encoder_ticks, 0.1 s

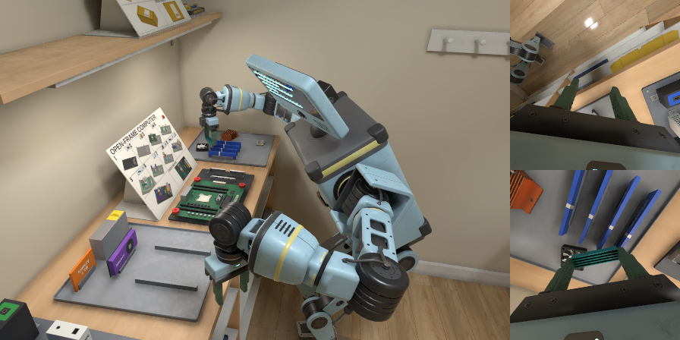R joints 121 76 -78 88 -92 100 -10, 490 -541 77, 1 -1 -100, -36 93 -1, 79. L joints 143 74 -97 109 -81 99 -27, 459 411 112, 0 0 -100, 89 46 1, 58. Torso joints 316. Base. Camera 492 1002 786, -12 -86 -50, -99 13 2
3425,2916,1161,3047,1005,3185,1938,79,3670,2887,942,3289,1123,3175,1743,58,316,0,0,2048

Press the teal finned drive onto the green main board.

3464,2909,1117,3168,1041,3175,1832,69,3672,2887,944,3289,1124,3177,1743,58,315,0,0,2048
